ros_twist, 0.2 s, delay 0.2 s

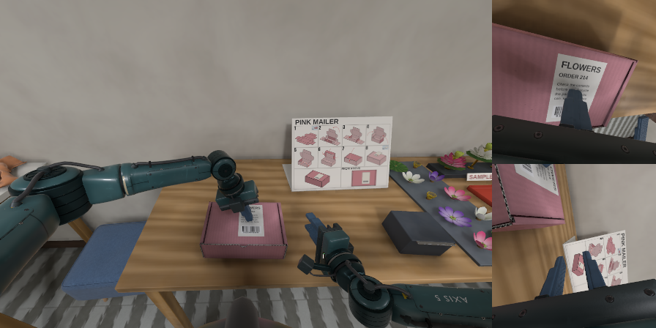R 428 -186 125, 96 16 -25, 24 6 97, 28. L 476 -16 93, -2 -34 -94, -2 -94 34, 0. Base. Camera 116 -2 563, 80 -1 -60, -2 -100 0

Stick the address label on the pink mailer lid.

right_twist: {linear: {x: -0.002, y: -0.005, z: -0.003}, angular: {x: 0.00, y: 0.00, z: 0.00}}
right_gripper: {position: 0.060}
left_twist: {linear: {x: -0.015, y: 0.000, z: 0.045}, angular: {x: 0.00, y: 0.00, z: 0.00}}
left_gripper: {position: 0.000}
cmd_vel: {linear: {x: 0.000, y: 0.000}, angular: {z: 0.00}}
